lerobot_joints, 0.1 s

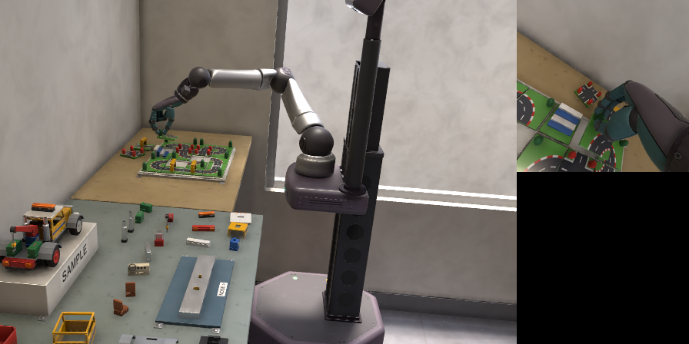R joints 64 63 97 95 -84 57 40, 617 -54 92, 8 8 -99, 100 1 8, 8, tips 15 34 124, 24 56 125, 6 58 125, -10 41 61, -22 40 55. Torso joints 492. Base. Camera 197 1762 623, 3 -94 -34, -100 -6 6
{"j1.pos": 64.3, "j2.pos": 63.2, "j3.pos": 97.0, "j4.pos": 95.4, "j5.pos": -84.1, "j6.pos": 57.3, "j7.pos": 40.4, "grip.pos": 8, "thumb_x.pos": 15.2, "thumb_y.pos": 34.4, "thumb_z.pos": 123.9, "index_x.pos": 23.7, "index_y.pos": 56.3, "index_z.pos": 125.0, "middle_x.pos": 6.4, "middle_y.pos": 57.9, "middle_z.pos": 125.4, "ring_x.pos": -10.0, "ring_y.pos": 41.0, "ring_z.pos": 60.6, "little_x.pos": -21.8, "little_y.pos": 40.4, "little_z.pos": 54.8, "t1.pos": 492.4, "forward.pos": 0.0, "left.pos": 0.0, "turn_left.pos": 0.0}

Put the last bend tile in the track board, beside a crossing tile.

{"j1.pos": 63.7, "j2.pos": 63.2, "j3.pos": 96.8, "j4.pos": 95.3, "j5.pos": -84.6, "j6.pos": 57.2, "j7.pos": 41.0, "grip.pos": 0, "thumb_x.pos": 14.2, "thumb_y.pos": 38.4, "thumb_z.pos": 122.9, "index_x.pos": 22.9, "index_y.pos": 55.8, "index_z.pos": 124.1, "middle_x.pos": 6.1, "middle_y.pos": 54.4, "middle_z.pos": 123.9, "ring_x.pos": -10.0, "ring_y.pos": 41.1, "ring_z.pos": 60.4, "little_x.pos": -21.5, "little_y.pos": 40.4, "little_z.pos": 54.7, "t1.pos": 493.0, "forward.pos": 0.0, "left.pos": -0.1, "turn_left.pos": 0.0}
